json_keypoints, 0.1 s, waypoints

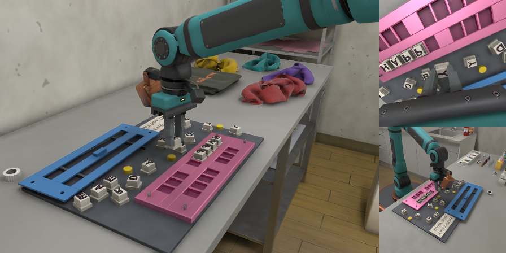R 629 -24 76, 0 0 -100, -2 100 0, 22. Camera 117 527 437, 59 -70 -40, -75 -66 4
{"arm": {"points": [629.4, -24.3, 195.9, 629.6, -44.9, 75.9, 628.7, -2.9, 76.0]}}

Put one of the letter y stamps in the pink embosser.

{"arm": {"points": [609.3, -28.5, 196.3, 604.3, -37.9, 76.4, 613.4, -20.1, 76.3]}}
